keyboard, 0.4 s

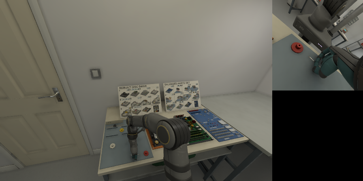R -8 626 322, 0 100 0, 4 0 -100, 0, tips 15 33 91, 17 44 92, 5 32 58. Base. Camera 629, 0 46 89, 100 0 0

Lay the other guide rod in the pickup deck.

> r10
